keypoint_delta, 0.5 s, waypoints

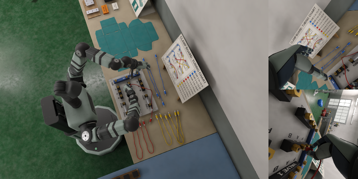R -94 1530 579, 34 68 65, -90 3 43, 2, tips 13 29 104, 13 49 106, 6 38 53, -9 36 47. L 3 1259 587, 0 100 0, -94 0 -34, 81, tips 13 10 103, 18 -89 104, 3 -89 105, -11 -90 102. Base. Camera 2408, -4 94 34, 100 4 0

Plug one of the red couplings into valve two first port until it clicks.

R486482514531502471525514473t500498499i500501500m500500501r500500500 L501500500 B500500500
